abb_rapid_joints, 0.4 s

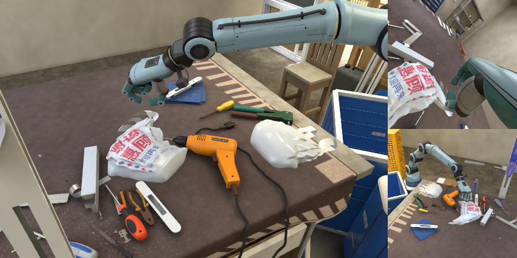R joints 75 36 4 60 -20 37 10, 455 -895 169, -19 -20 -96, 23 -96 15, 8, tips 21 37 128, 21 74 130, 7 52 89, -12 48 79, -25 46 71. Camera 1077 -539 627, -74 -25 -62, -32 95 0
MoveAbsJ [74.6,35.7,3.6,59.7,-20.3,36.5,9.6], vmax, fine, tool0;
g_MoveTo 7.9;
Set_thumb [20.9,37.2,128.1];
Set_index [21.5,74.1,129.7];
Set_middle [7.1,51.6,88.6];
Set_ring [-12.3,47.9,79.0];
Set_little [-25.4,46.2,71.3];

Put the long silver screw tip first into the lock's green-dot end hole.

MoveAbsJ [67.3,42.1,1.8,52.1,-20.4,38.1,4.0], vmax, fine, tool0;
g_MoveTo 6.0;
Set_thumb [20.7,38.4,128.0];
Set_index [21.5,73.0,129.5];
Set_middle [8.1,51.6,88.7];
Set_ring [-12.3,47.9,78.1];
Set_little [-24.7,46.2,70.5];
